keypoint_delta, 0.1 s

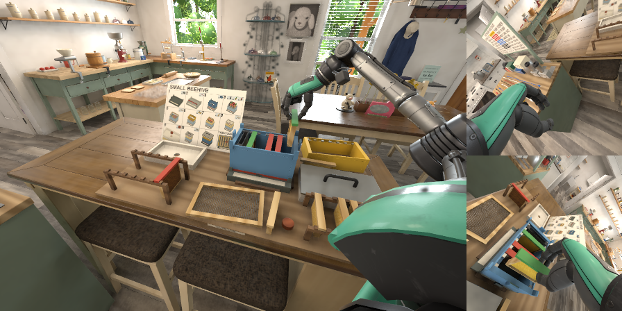R 218 237 610, 6 98 18, -96 1 28, 16, tips 14 30 124, 23 61 125, 6 62 125, -10 43 56, -22 42 51. L -524 148 -34, 0 100 0, 59 0 -81, 25, tips 15 -26 125, 24 -67 126, 7 -67 126, -10 -40 66, -21 -39 59. Base. Head -36 32. Camera 1419, 1 56 83, 100 -2 0

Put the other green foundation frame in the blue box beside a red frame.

R499515499483501500512500493t501507498i499496499m500497499r500500500l501499501 L500500500502500496497500504t500500500i500500500m500500500r500500499l501500500 B500500500
